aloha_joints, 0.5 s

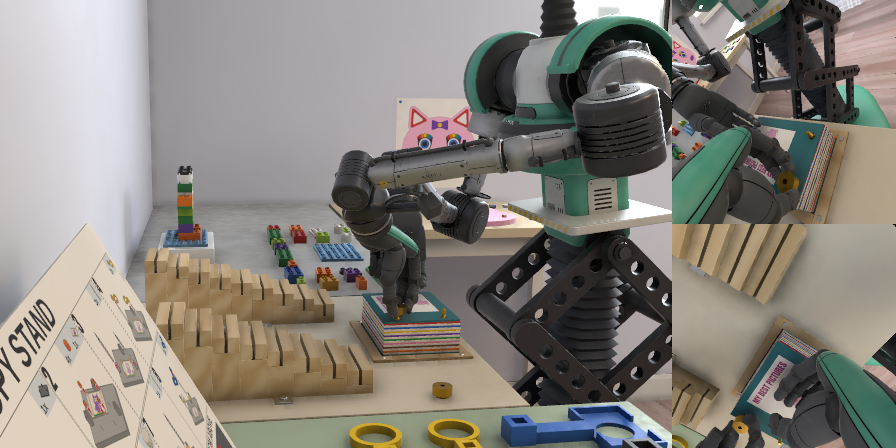R joints 21 4 -47 113 28 -89 153, 365 157 94, 14 93 -35, 0 -35 -94, 14, tips 15 32 124, 21 61 125, 4 62 126, -13 62 121, -28 64 110. L joints 72 65 -81 97 115 -85 -104, 387 253 76, 0 -2 -100, 65 76 -2, 15, tips 15 -33 124, 24 -63 125, 5 -63 124, -10 -43 56, -22 -42 51. Torso joints 245. Base. Camera 664 1334 391, -17 -97 -17, -99 17 1
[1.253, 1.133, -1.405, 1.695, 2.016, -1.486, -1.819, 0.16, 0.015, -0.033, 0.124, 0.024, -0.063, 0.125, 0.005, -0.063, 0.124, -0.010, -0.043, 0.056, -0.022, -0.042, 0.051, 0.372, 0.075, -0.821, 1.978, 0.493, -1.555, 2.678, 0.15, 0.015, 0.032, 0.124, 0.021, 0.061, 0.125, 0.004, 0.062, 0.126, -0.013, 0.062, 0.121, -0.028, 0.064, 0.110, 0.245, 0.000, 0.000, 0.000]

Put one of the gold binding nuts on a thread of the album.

[1.417, 0.871, -1.590, 1.662, 1.746, -1.898, -2.489, 0.00, 0.017, -0.060, 0.112, 0.022, -0.050, 0.120, 0.005, -0.051, 0.119, -0.010, -0.043, 0.056, -0.021, -0.041, 0.051, 0.359, 0.084, -0.819, 1.976, 0.496, -1.531, 2.667, 0.19, 0.015, 0.033, 0.124, 0.021, 0.062, 0.125, 0.004, 0.069, 0.127, -0.013, 0.062, 0.121, -0.028, 0.065, 0.110, 0.245, 0.000, 0.000, 0.000]
